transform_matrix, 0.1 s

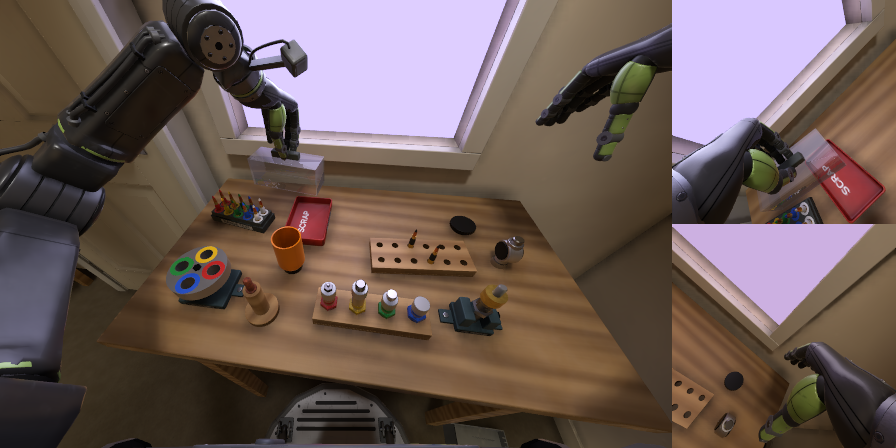R 440 -360 264, 0 0 -100, 100 0 0, 96, tips 15 -12 123, 21 106 124, 4 106 125, -13 107 122, -28 104 102. L 532 99 189, -1 0 -100, -94 34 1, 11, tips 15 -32 125, 21 -57 126, 4 -57 125, -13 -55 121, -27 -53 109. Camera 103 -1 412, 70 0 -72, 0 -100 0
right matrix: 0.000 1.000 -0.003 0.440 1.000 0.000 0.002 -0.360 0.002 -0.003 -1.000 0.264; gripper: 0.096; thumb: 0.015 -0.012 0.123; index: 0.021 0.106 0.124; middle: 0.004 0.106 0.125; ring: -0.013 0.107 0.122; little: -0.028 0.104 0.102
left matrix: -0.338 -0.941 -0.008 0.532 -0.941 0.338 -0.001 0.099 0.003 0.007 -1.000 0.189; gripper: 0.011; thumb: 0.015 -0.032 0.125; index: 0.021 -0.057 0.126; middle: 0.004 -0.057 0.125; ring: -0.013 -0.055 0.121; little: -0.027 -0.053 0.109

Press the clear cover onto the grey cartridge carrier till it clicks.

right matrix: 0.000 1.000 -0.002 0.440 1.000 0.000 0.000 -0.360 0.000 -0.002 -1.000 0.264
left matrix: -0.363 -0.932 -0.008 0.528 -0.932 0.363 0.000 0.149 0.003 0.007 -1.000 0.190; gripper: 0.000; thumb: 0.015 -0.039 0.123; index: 0.020 -0.053 0.124; ring: -0.013 -0.054 0.121; little: -0.027 -0.054 0.109
